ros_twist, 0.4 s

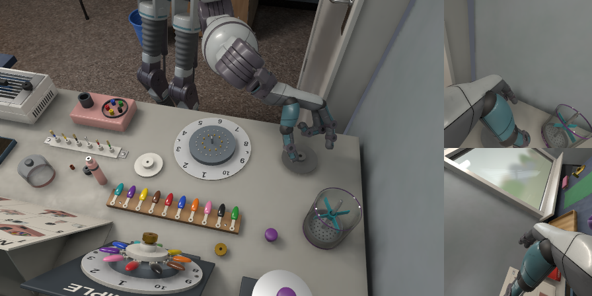R 657 -81 359, 69 73 5, 73 -68 -13, 119, tips 21 -14 152, 30 130 154, 6 130 155. L 374 754 106, 44 56 -70, 80 -60 2, 48, tips 22 -10 153, 22 -104 154, 8 -54 93. Base. Camera 833 797 670, -50 -31 -81, -53 85 0

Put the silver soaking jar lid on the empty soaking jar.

right_twist: {linear: {x: 0.000, y: 0.000, z: 0.000}, angular: {x: 0.00, y: 0.00, z: 0.00}}
right_gripper: {position: 0.119}
right_thumb: {thumb_x: 0.000, thumb_y: 0.000, thumb_z: 0.000}
right_index: {index_x: 0.000, index_y: 0.000, index_z: 0.000}
right_middle: {middle_x: 0.000, middle_y: 0.000, middle_z: 0.000}
left_twist: {linear: {x: -0.110, y: -0.089, z: -0.107}, angular: {x: 0.01, y: 0.03, z: -0.09}}
left_gripper: {position: 0.038}
left_thumb: {thumb_x: 0.000, thumb_y: -0.010, thumb_z: -0.022}
left_index: {index_x: 0.004, index_y: 0.008, index_z: -0.011}
left_middle: {middle_x: 0.000, middle_y: 0.000, middle_z: 0.000}
cmd_vel: {linear: {x: 0.000, y: 0.000}, angular: {z: 0.000}}
